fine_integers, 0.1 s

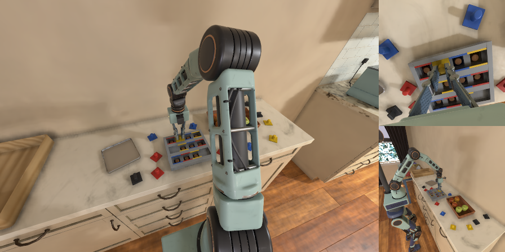R 533 -2 62, 1 0 -100, 0 -100 0, 18. Base. Camera -1 110 637, 70 -22 -68, -30 -95 0
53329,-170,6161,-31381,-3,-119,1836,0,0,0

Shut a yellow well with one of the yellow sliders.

53347,-2225,6062,-31397,11,-131,994,-7,-16,0
